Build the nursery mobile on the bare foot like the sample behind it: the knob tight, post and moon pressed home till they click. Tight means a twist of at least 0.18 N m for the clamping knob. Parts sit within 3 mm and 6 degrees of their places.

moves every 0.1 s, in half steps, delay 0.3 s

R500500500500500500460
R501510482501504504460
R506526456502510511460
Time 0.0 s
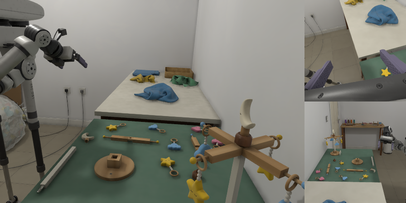C518 R411537487521555581598489482110e347565396

R509534441503518517500
R509532441504524523500
R508526447503528527500
R507522451505528529500
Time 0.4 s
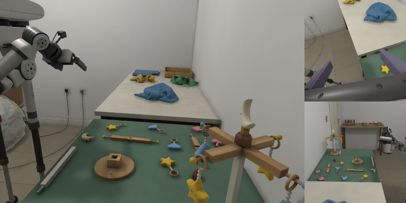C518 R412541480522555580597496476110e342570398

R507520452505528529460
R507522454505528529460
R507520452505528529500
R507520451505528527500
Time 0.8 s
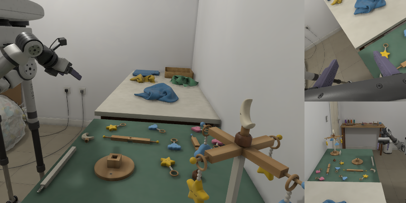C518 R413546469526558577589516458068e333570399

R508520449503530527500e463476503
R506520450503530527500e465472503
R506518450505528529500
R506518450505528529500
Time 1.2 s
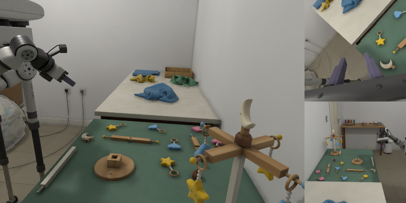C518 R415550459529561574574534442042e326567400

R506520448505528527500
R506520448505528527500
R506520448505528527500
R506520448505528529500
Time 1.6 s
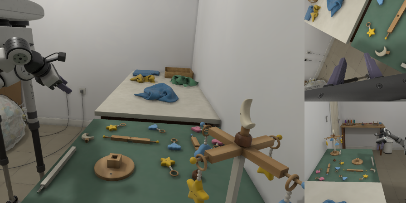C518 R416554449531565570553549431042e320561400

R506520448505528529500
R506518448505528529500
R506518448503528527500
R506520450503528527500
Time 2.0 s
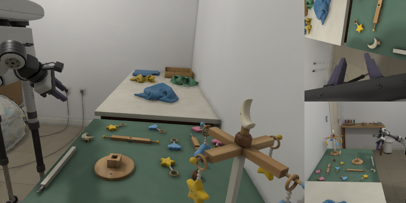C518 R418558439531569566527560425042e318556400

R504520450505530527500
R504520450505530529500
R506520450505528529500
R505520454503528527500
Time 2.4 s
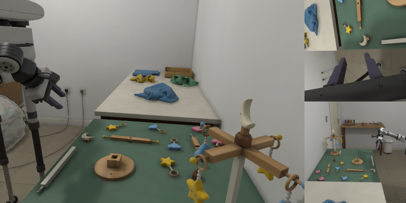C518 R419562428530573562499565424042e317550400

R505520454505528527500
R503520454505528527500
R504522456505528529500
R504522458503528529500
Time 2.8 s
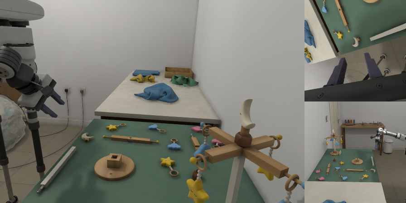C518 R420566418527576559471565429042e318544399

R504522460505528527500
R503522462505528527500
R503522464505528527500
R502524466503528529500
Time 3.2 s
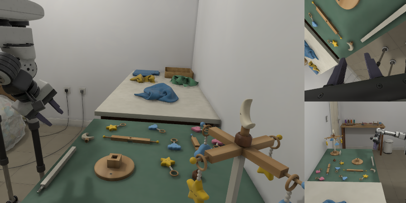C518 R421570410522579557446558440042e321538398

R502524468503528529500
R504524470505528527500
R503526474505530527500
R503526476505530527500
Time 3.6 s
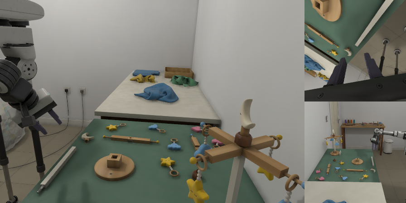C518 R422575403517582555424546454042e325533397

R502526480505528529500
R501528482505528529500
R501530484505528527500
R500530488503528527500
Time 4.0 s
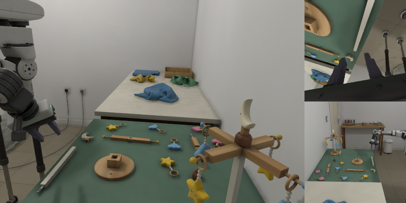C518 R422581398512582556409531473042e330531396

R502534492503528527500
R503540496505526527500
R502546502504522523500
R500550510503516515500
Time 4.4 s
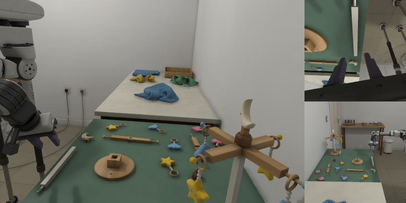C518 R423587395506583556401512493042e335529395

R500538510500508508500
R501520506
hold
hold
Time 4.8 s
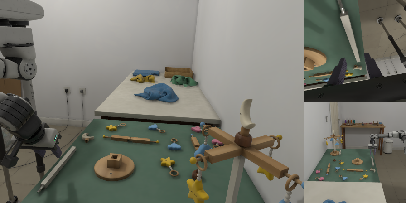C518 R423596396503582557400500505042e338532394

R500502502
R502522513
R505544525
R507552530
R505548525500502500500
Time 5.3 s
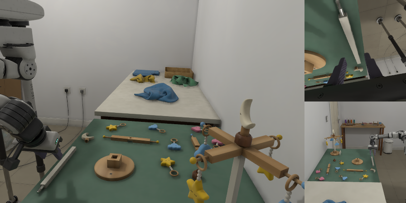C518 R423597397503582557400500505042e338532394

R502542521
R501534516
R500520510
hold
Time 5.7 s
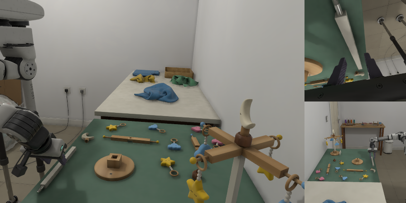C518 R424607403503582557400500506042e338537394

hold
R500500498500500498460
R500500498500500500460
R500500500500500500460
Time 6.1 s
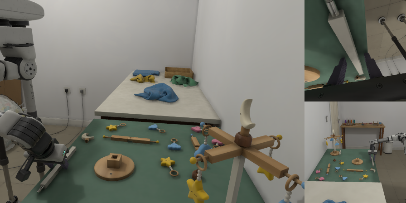C518 R424611404503582557400500506042e338538394

hold
R500500500500500500471
hold
hold
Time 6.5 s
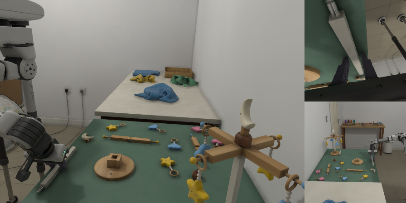C518 R424611404503582557400500506016e338538394

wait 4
R504468503496496497500
R509440504491492492500
R514434503484486487500
R516450501479480482500
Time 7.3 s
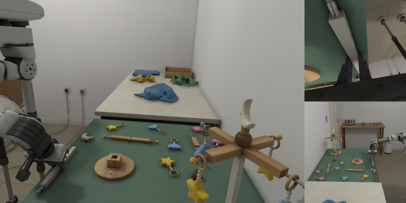C518 R424611404503582557400500506015e338537394

R518462501476476479500
R520464502476476477500
R520464504476476477500
R520466502476476477500
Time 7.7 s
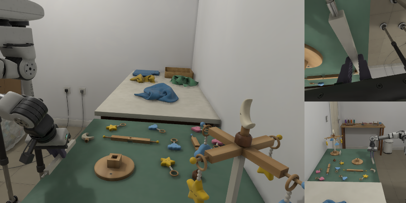C518 R427599405506588547401510494015e336529395

R522466502476476479500
R524464505476478479500
R526464505476478479500
R526464505476476477500
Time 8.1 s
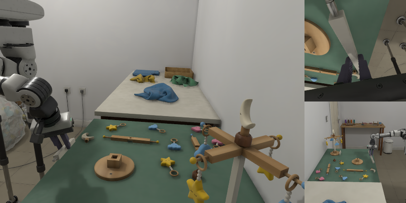C518 R431592405514593533406523474015e333524396

R527464505476476477500
R527464507476476477500
R527464507476476479500
R527466505476478479500
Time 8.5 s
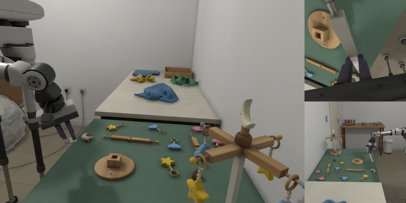C518 R436584406524595520417531455015e331521397

R529468506476478479500
R529468508476476477500
R527470507476476477500
R527470507476476477500
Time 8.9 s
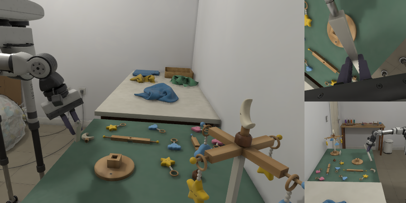C518 R442577408537593509430533436015e330518398

R527472507476476477500
R527474509476478479500
R527476509474478479500
R525478507474476479500
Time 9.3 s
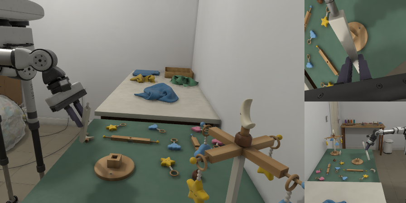C518 R447571409550586501448531420015e327519399

R523482506476476477500
R523484506476476477500
R523488508476476477500
R521492508476478479500
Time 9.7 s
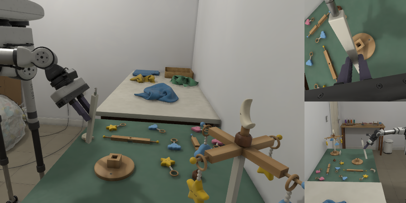C518 R453566411563577495466522408015e326520399

R517496507476478479500
R517502505477478479500
R515518505485484485500
R511532506491492492500
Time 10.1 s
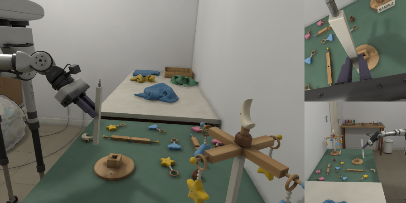C518 R457564413576565494485510402015e323526398

R505526505496496497500
hold
R500500498
hold
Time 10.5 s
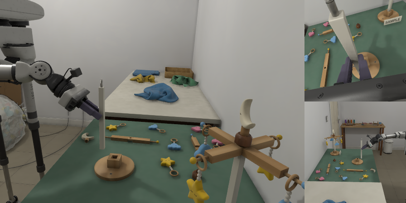C518 R460568414582557496495501400015e323533397

R502500498
R516500493
R529500485
R538500481
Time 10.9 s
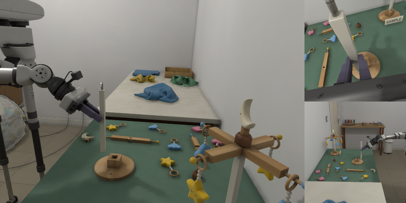C518 R460569414582557496495500400015e323533397

R538500481
R534502482
R529504485498502498500
R518510491
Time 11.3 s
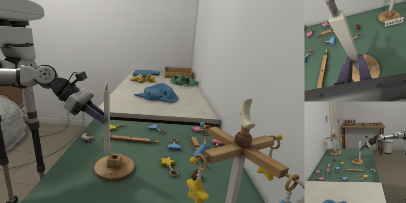C518 R466569411582557497495501400015e330533395

R507516495
R502522498500500500500
R500530500
R500536500e504518499
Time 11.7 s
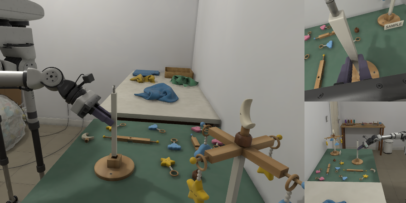C518 R471570408582557496495500400015e333535394

R500536500
R500522502
hold
R500500500
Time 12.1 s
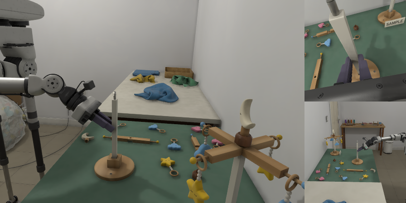C518 R471576408582557496495500400015e334539394

hold
R500498500500500500515
hold
R500500500
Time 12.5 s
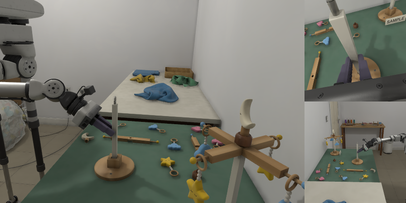C518 R471578409582557496495500400015e334540394

hold
hold
hold
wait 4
R500496500
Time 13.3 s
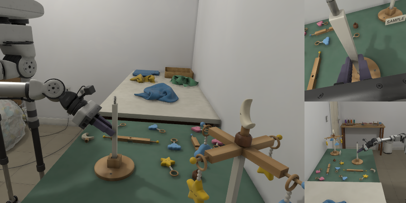C518 R471578409582557496495500400028e334540394

R502472498
R506442499
R510420500
R510412500e512438502
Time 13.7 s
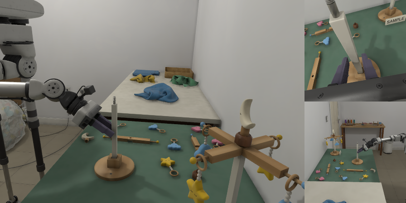C518 R471578409582557496495500400030e334539394

R510414500e511440504
R508422500e507448505
R506440501
R506456499
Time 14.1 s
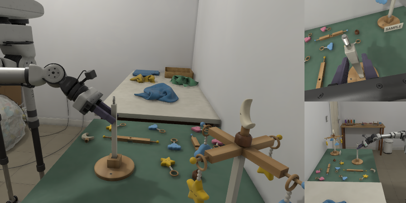C518 R473562408582557496495500400030e336527395

R504476501
hold
hold
R500500500500500500470
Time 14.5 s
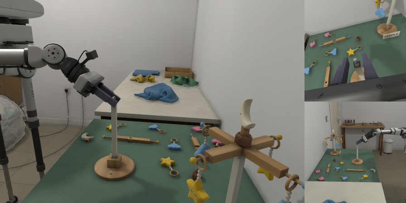C518 R474550408582557496495500400030e337522395

hold
hold
hold
hold
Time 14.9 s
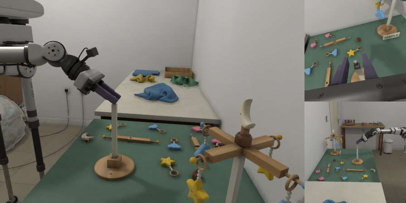C518 R474550408582557496495500400030e337522395

hold
hold
hold
R500502500
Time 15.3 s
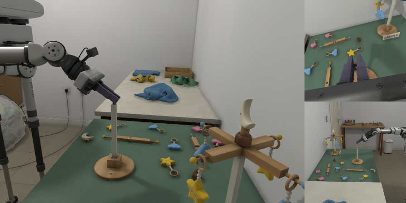C518 R474550408582557496495500400007e337522395

R500510500
R500518500
R500526498
R500532498
R500532500
hold
